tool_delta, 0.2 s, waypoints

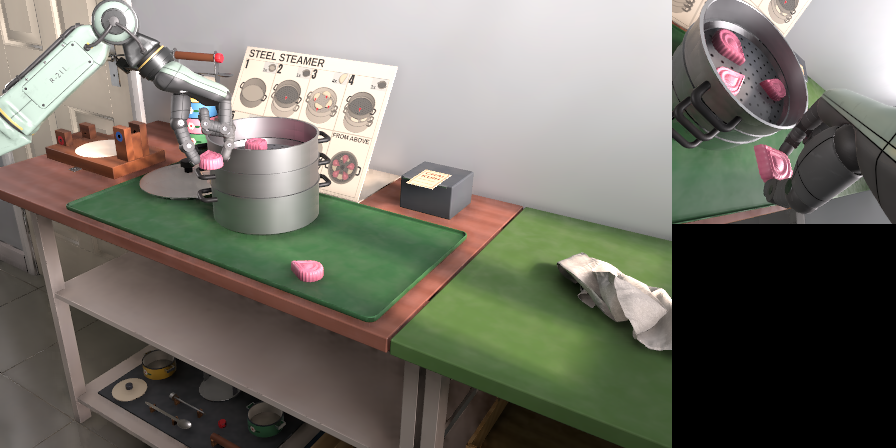R -222 374 1084, 13 95 -28, 91 -1 41, 21, tips 20 28 149, 20 83 150, 8 53 80, -14 50 71. Camera 558, 0 43 90, 100 -1 0

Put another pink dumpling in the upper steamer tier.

R516557453510500531485t500508499i501492499m500501497r500501498
